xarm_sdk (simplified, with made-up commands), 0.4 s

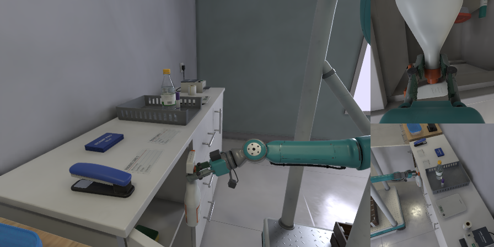R 706 38 239, 90 19 -40, -21 98 0, 32. Camera 529 603 651, 30 -89 -35, -95 -31 -4
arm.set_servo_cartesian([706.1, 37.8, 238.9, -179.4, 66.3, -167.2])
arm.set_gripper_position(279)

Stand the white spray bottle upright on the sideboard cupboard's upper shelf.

arm.set_servo_cartesian([772.6, 37.7, 232.0, -179.5, 66.4, -167.3])
arm.set_gripper_position(0)
